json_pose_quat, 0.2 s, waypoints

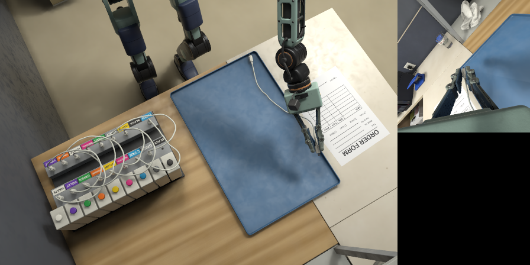R 767 205 122, 84 -3 -54, -30 -86 -41, 12. Base. Camera 827 -225 1160, -23 12 -96, 45 89 0
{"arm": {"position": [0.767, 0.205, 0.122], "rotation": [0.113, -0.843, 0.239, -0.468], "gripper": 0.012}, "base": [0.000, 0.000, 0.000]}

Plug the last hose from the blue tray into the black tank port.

{"arm": {"position": [0.718, 0.196, 0.162], "rotation": [0.167, -0.810, 0.377, -0.417], "gripper": 0.000}}
